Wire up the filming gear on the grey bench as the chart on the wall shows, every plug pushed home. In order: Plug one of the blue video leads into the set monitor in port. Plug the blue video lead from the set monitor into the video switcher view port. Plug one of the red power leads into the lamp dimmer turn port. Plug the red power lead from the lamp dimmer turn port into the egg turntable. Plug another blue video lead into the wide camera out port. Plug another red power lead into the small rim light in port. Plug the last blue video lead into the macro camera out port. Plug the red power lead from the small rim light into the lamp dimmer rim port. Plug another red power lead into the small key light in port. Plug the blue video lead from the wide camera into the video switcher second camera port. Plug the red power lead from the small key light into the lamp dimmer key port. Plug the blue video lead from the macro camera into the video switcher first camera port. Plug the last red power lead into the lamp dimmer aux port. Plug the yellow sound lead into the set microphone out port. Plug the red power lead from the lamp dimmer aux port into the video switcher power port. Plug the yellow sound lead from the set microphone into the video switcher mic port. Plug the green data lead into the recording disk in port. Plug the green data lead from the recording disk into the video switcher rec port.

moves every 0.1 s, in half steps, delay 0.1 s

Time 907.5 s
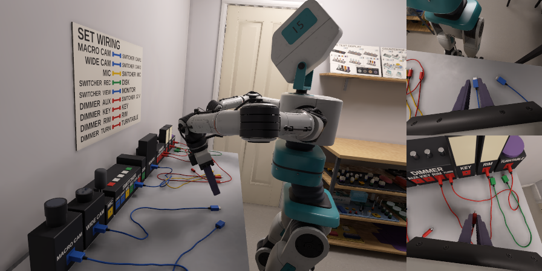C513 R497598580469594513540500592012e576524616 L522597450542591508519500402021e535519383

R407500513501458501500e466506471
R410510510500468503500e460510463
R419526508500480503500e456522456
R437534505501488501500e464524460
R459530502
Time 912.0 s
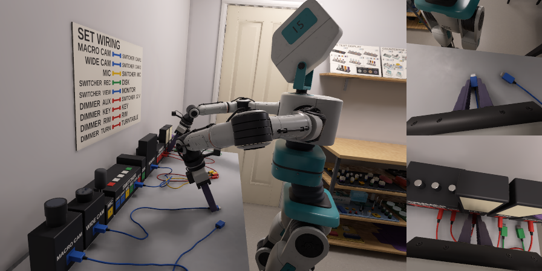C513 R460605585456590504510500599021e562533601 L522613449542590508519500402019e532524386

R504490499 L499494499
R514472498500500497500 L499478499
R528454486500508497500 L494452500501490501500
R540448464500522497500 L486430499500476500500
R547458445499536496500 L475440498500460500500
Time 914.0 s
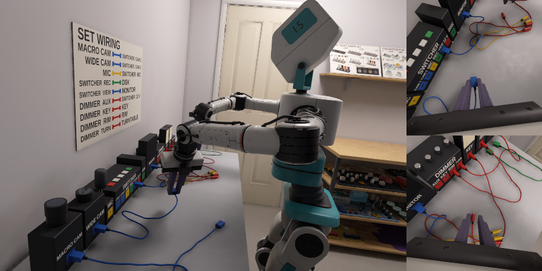C513 R495597534485594531590500543022e549525574 L483597444480591538589500546019e553525371

L451496484500432500500
L453496486500432500500e472482520
L451500484500430500500
L450500483500430500500
L447514485500442500500
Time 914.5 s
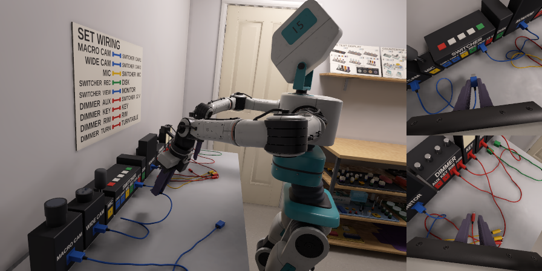C513 R495597534485594531590500543022e549525574 L469597440461591518542500591019e547522374

L440532492500460500500
L446538499500478500500
L463530501
L480516502
hold
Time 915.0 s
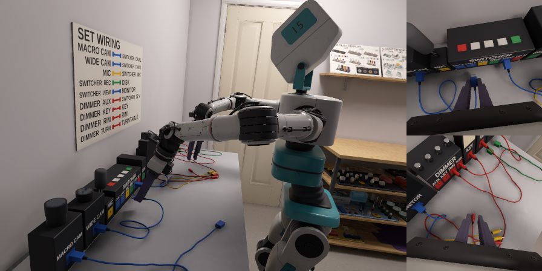C513 R495597534485594531590500543022e549525574 L455604438458591504510500599019e534521384

hold
L499500499
R500510500 L489500499501500504500
R500522500 L479502500501500507500
R500534500 L477502501
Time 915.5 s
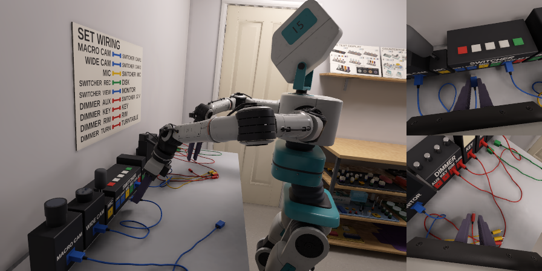C513 R495598534486594531590500543022e549526574 L453604438457590505511500599019e534521385

R500542500 L480500502500500503500
R500546500 L484500500
R499544499 L486500502
R500536500 L486498502
R500526500 L484496500
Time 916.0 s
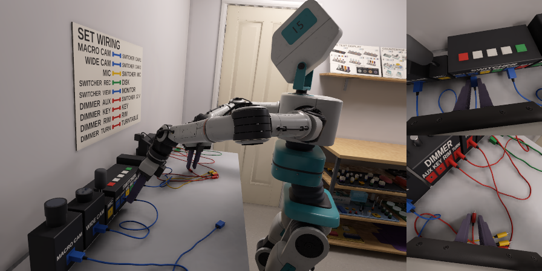C513 R495610534486594531590500543022e549532573 L448605438455589505510500599019e532522387

R500518500 L476496503
R499514499 L469496504
L471496504
R499504501
L491498502
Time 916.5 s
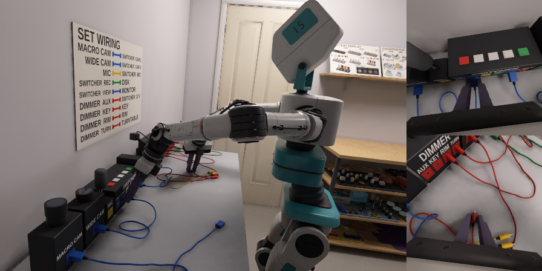C513 R495613534485594531590500543022e549535572 L446605438457590504510500599019e529522389

L503498500
R499504501 L506498500
hold
L504498502500500500500
hold
L500500500
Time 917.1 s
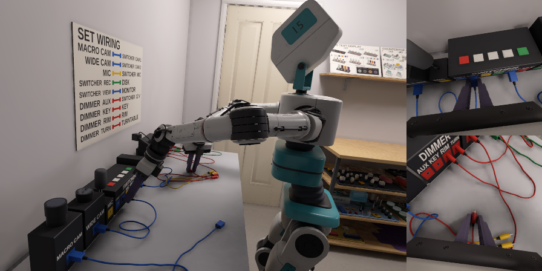C513 R495613534486594531590500543021e549535573 L446605438454589505510500599019e531522388

hold
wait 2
R499504501500502500479 L501500499500500500510
L501500499500500500509
R499504501501500501500
hold
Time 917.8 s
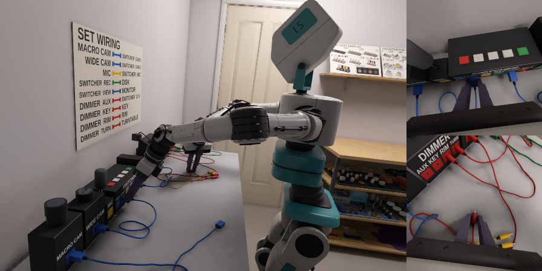C513 R495613534486594531590500543021e549535573 L446605438454589505510500599028e531522388

L499500501
hold
hold
R499490501 L506488500
R501472501 L516472500
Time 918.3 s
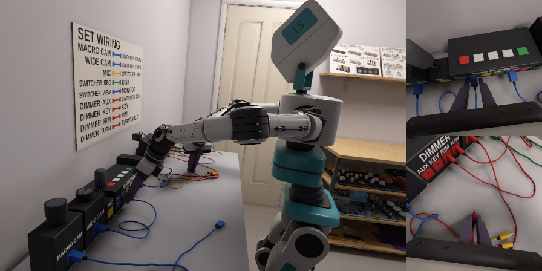C513 R495613534485594531590500543012e549535572 L446604438454589505510500599028e531522388

R510438499500498500500 L534456496500514500500
R521412497500494500500 L553450493500532500500
R543408494500486500500e509446532 L566462493499548499500e536502471
R564416494500478497500e514444541 L571482493500560497500
R577422499500474497500e518456545 L576492492501566499500
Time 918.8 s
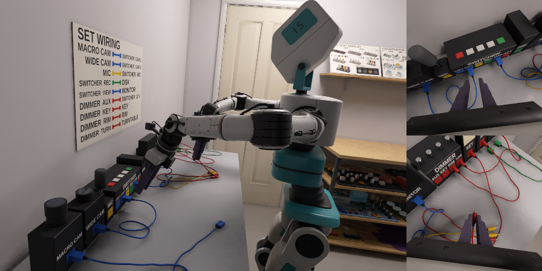C513 R502594533482594529587501550012e550526578 L459594437458589516537501593028e541521379

R582426502500472497500e523458547 L579496489499568499500
R580432512501468499500e530448549 L577496491499568499500
R576434523501464499500e541438555 L577498491500568497500
R557442546500462497500e554452570 L579498489499568499500
R531454571502460496500 L577496488499568499500
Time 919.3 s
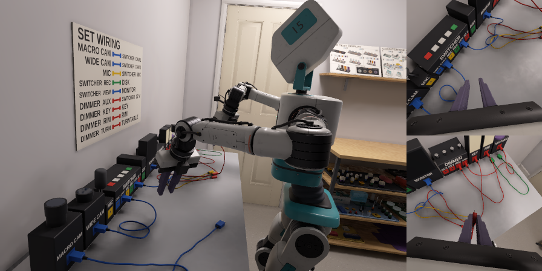C513 R523574537473594523567501574012e558511592 L480593434476590538585500552028e558527368

R493474583500460497500 L577496488499568499500
R460496578500462497500 L579496486499568499500
R432522552501464499500 L579496484499568499500
R411542523501468501500 L579498481497568500500
R402554504501472501500 L579500481497568500500
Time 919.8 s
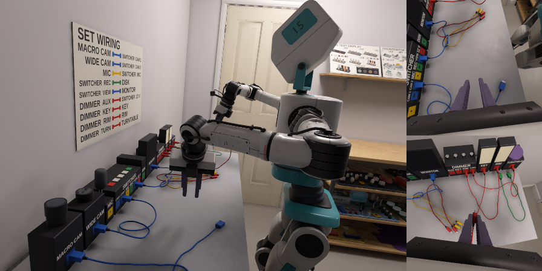C513 R515573555469594512536500593012e573513612 L502591430503590543600501491028e565530366

R400558495501476501500 L579500481499566499500
R399558485500478503500 L576510481499554499500
R399560480500480503500 L572522482499538499500
R401562475500484503500 L558526487499522499500
R402562474501488504500 L537524491
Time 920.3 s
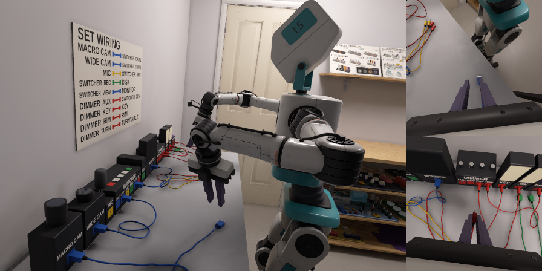C513 R487589552468594505516500599012e564523603 L523594425523591536583501445028e572532364

R411562480501492504500 L519516494
R423560488500494503500
R442548495
R463532498
R482516497
